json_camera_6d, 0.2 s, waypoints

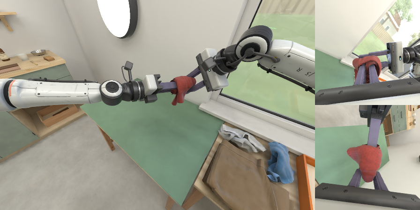R 119 -77 492, -40 25 88, -25 -96 16, 35. L 92 -76 455, 88 -16 44, 40 -25 -88, 10. Base. Head 0 41. Camera 629, 0 -75 -66
{"right": {"position": [0.119, -0.077, 0.492], "rotation": [-0.883, 0.153, -0.444, -0.245, -0.956, 0.159], "gripper": 0.035}, "left": {"position": [0.092, -0.076, 0.455], "rotation": [-0.248, -0.956, 0.158, 0.398, -0.250, -0.883], "gripper": 0.010}, "base": [0.000, 0.000, 0.000], "head": [0.001, 0.720]}

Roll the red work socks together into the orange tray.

{"right": {"position": [0.120, -0.077, 0.493], "rotation": [-0.883, 0.153, -0.444, -0.245, -0.956, 0.159], "gripper": 0.032}, "left": {"position": [0.092, -0.076, 0.455], "rotation": [-0.248, -0.956, 0.158, 0.398, -0.250, -0.883], "gripper": 0.010}, "base": [0.000, 0.000, 0.000], "head": [0.001, 0.720]}
